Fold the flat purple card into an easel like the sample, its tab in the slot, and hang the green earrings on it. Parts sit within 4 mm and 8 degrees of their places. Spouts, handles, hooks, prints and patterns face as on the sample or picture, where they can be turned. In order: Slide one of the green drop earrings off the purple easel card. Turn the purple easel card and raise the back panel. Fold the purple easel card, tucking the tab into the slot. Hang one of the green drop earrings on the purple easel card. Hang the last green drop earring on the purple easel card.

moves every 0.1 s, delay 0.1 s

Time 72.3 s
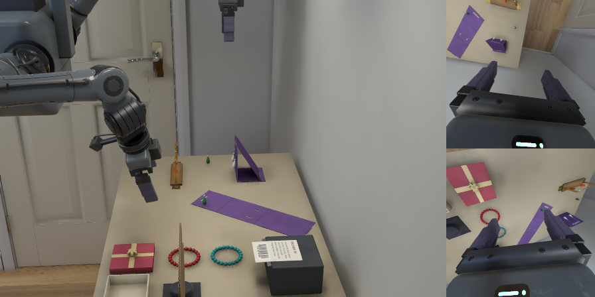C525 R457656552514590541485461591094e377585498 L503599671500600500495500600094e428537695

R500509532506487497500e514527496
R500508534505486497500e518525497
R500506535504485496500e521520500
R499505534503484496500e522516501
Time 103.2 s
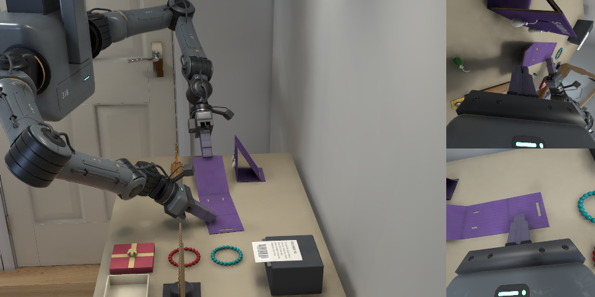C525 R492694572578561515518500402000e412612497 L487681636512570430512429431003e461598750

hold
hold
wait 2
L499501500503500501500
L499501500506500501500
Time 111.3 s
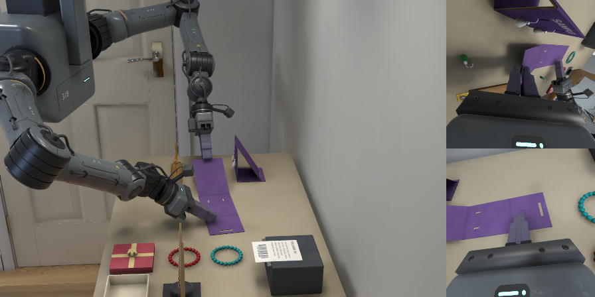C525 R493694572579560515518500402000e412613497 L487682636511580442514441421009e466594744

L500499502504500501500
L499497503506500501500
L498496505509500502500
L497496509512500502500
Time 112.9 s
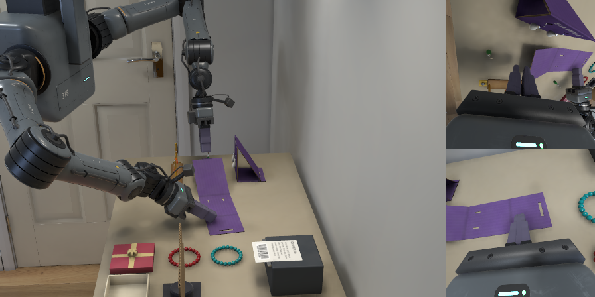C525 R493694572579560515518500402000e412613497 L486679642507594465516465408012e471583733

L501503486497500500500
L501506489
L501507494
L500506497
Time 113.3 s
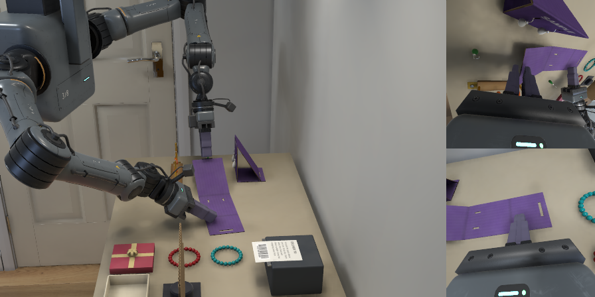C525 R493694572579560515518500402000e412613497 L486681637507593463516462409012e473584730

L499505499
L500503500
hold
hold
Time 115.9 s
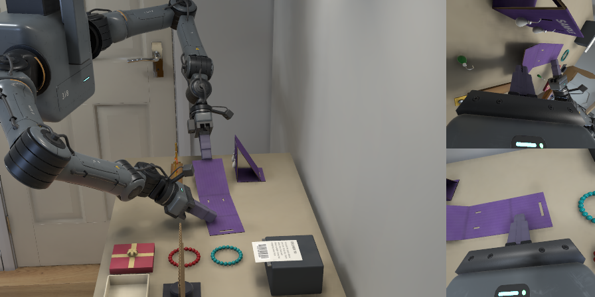C525 R492694572579560515518500402000e412613497 L487682636512575435513434426002e463597748

hold
hold
hold
L499500500502500500500
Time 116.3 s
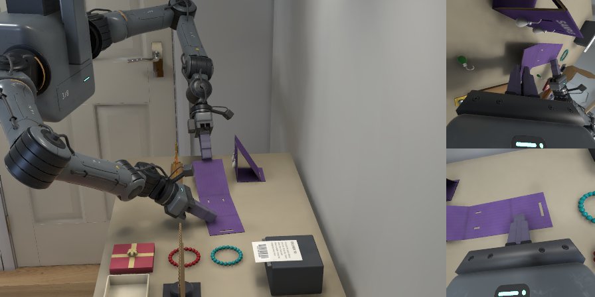C525 R493694572579560515518500402000e412613497 L487682637512575435513434426008e463597748

L499499501505500501500
L499497501508500502500
L499496503512500502500
L498496507515500502500
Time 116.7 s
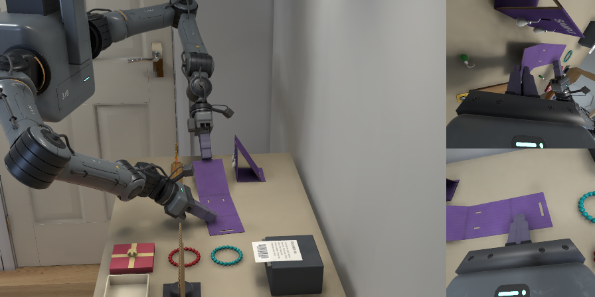C525 R493694572579560515518500402000e412613497 L486682637511579440514439422008e465594745

L498496511516500503500
L498497515515500503500
L497499517513500502500e505481487
L497500514509500501500
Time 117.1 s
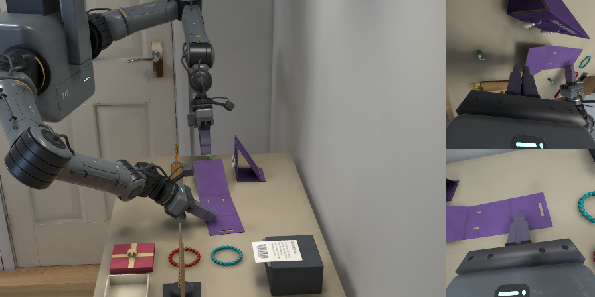C525 R493694572579560515518500402000e412613497 L486680642507592461516461410008e470584736

L498500509505500501500
hold
L499501502501500500500
hold
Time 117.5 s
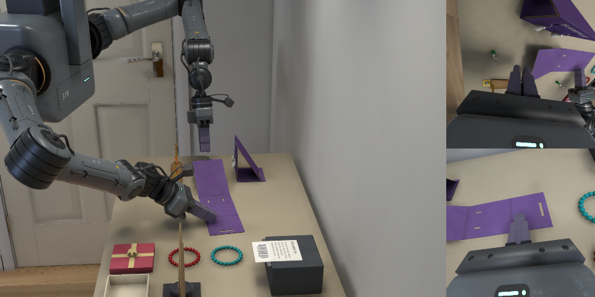C525 R493694572579560515518500402000e412613497 L485680645506594467517467407008e470583735

L499500500
hold
hold
L500504498497500500500
L500508496494500499500
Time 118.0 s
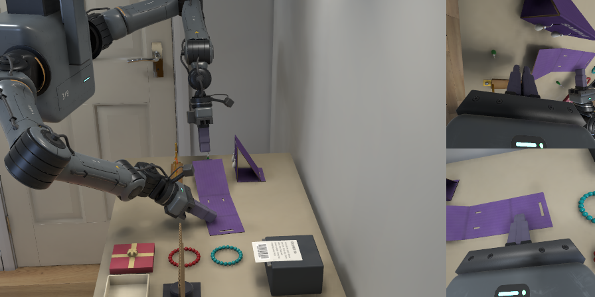C525 R493694572579560515518500402000e412613497 L485680645506594467517467407008e470582735

L501514493489500498500
L501519489485500498500
L502522486484500497500
L503521484484500497500
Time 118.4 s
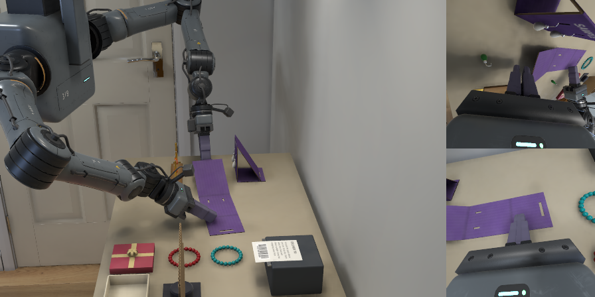C525 R492694572579560515518500402000e412613497 L486688640509585449515448416008e467594742

L503514482489500498500
L504504481495500499532
L504491480
L503482481501500500540e511486482
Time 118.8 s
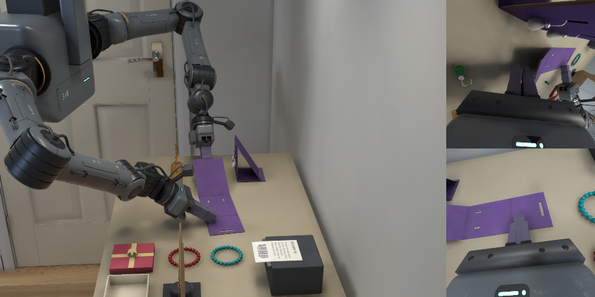C525 R493694572579560515518500402000e412613497 L488690632511579440514439422008e469599740

L502477482504500501540
L503474482505500501540
L503473483506500501540
L502474483506500501540
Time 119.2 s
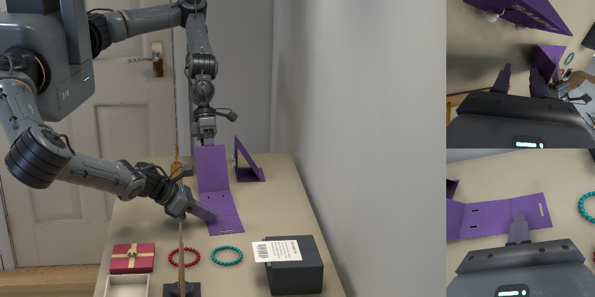C525 R493694572579560515518500402000e412613497 L489679624510584446515445418048e474590730

L502476480506500501540
L503479477506500501531
L504481474506500501500
L504483473506500501500e506480462
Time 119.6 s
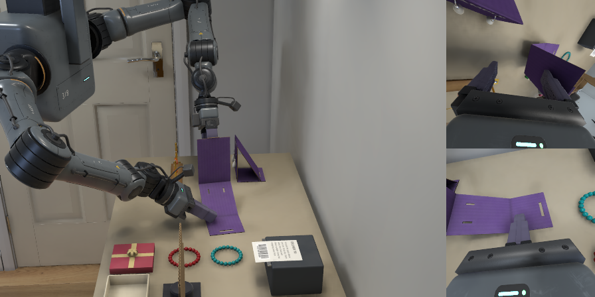C525 R493694572579560515518500402000e412613497 L491670616509588453515452414094e477583721

L504484472505500501500
L504487472505500501500
L504490471505500501500
L504492469505500501500
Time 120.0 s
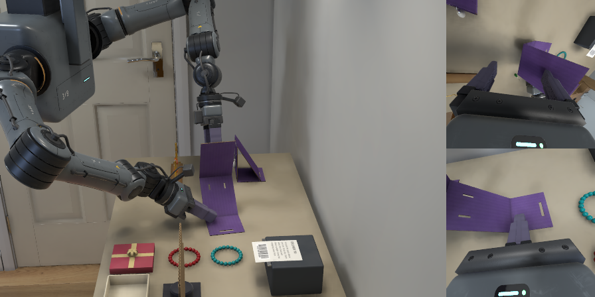C525 R493694572579560515518500402000e412613497 L493663602507592461516460410094e480575700

L505496469504500500500
L505499468503500500500
L504503470
L504506472501500500500e497502468
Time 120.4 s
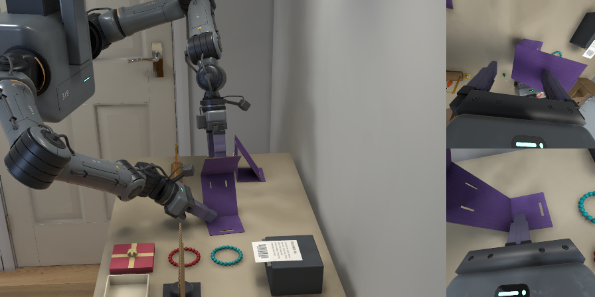C525 R493694572579560515518500402000e412613497 L495662590506594465517465408094e480575687

L503509476
L503511480
L502514484499500500500
L502515488498500500500
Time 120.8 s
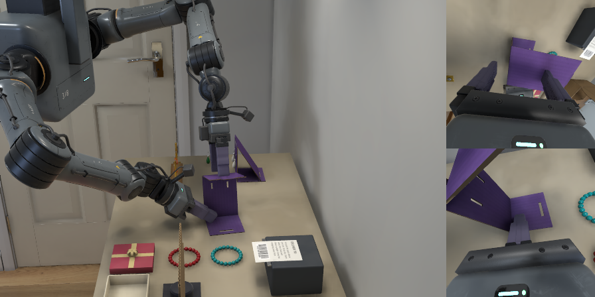C525 R493694572579560515518500402000e412613497 L497666580506594466517465408094e479577674

L501516492497500499500
L501515494497500499500
L500515497497500500500
L500512498498500500460
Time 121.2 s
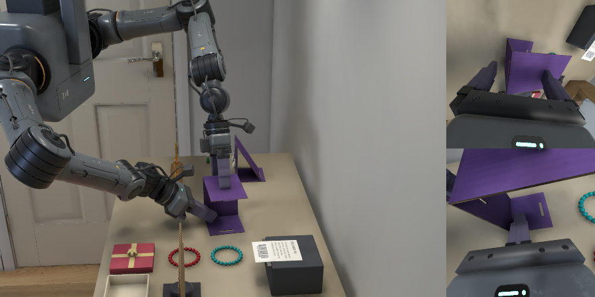C525 R493694572579560515518500402000e412613497 L498673576507592462516461409094e480582672

L500510499500500500460
L500507498501500500460
L500505499502500500500
L499504499503500501463
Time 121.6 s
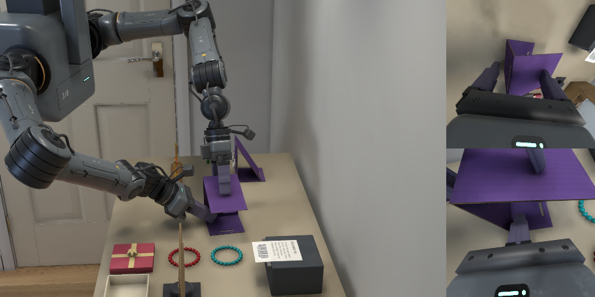C525 R493694572579560515518500402000e412613497 L498677575507592462516462409070e480586670

L499504499503500501500
L499505498503500500500
L500507498503500500497
L500508499503500501500
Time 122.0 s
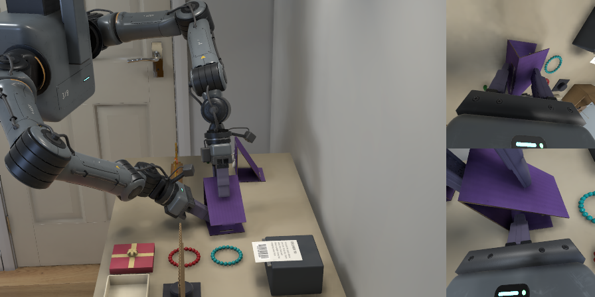C525 R493694572579560515518500402000e412613497 L498678575506594466517466408045e479586667

L500509499503500501500
L499510498503500500500
L499510499503500500500
L499508499503500501500
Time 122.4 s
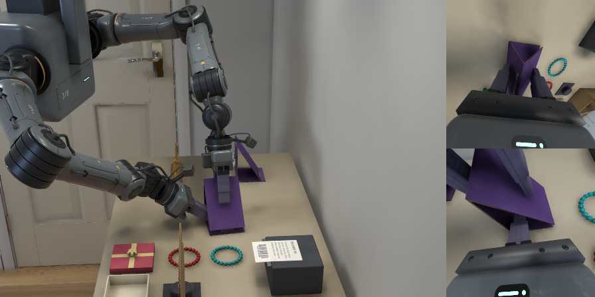C525 R493694572579560515518500402000e412613497 L498683574505596471517471406045e477588662

L500505499502500501503
L500504499
hold
hold
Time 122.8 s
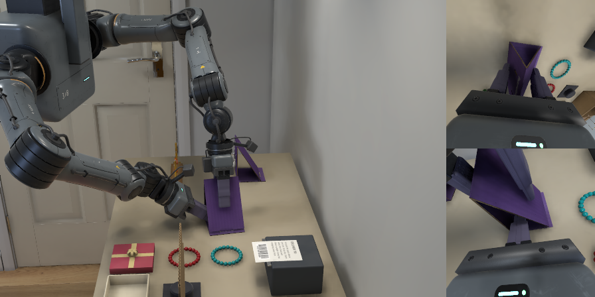C525 R493694572579560515518500402000e412613497 L498684574504596473517472405045e477589660

L499500500500500500503
L499500501500500500497
hold
hold
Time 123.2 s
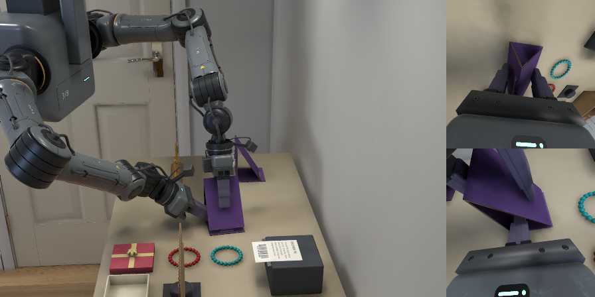C525 R493694572579560515518500402000e412613497 L498684574505596473517472405048e477589660

L500500500500500500508
L500500500500500500510
hold
hold
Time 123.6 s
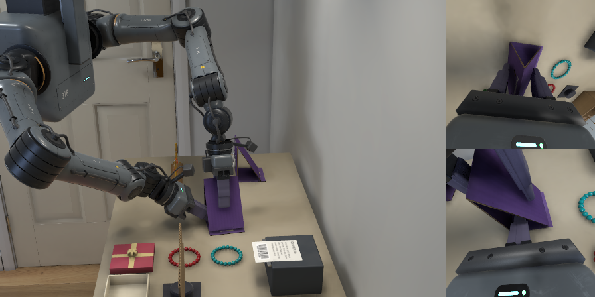C525 R493694572579560515518500402000e412613497 L498684574505596473517472405049e477589660

L499501500500500500490
L499502500
L499503499
L500503499
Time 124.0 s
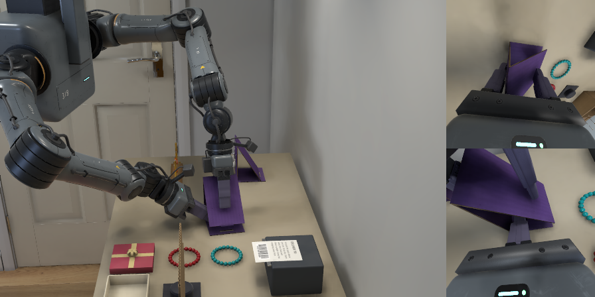C525 R493694572579560515518500402000e412613497 L498684574505596473517472405057e477589660

L500503499
L500503499
L499503499
hold
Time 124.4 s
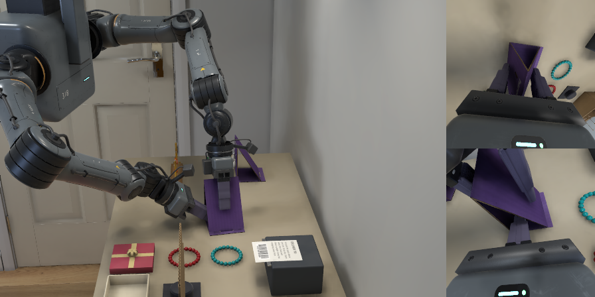C525 R493694572579560515518500402000e412613497 L498686573505596473517473405046e477590659

hold
L499502500
hold
L500502500
hold
L500503500
hold
L500503500
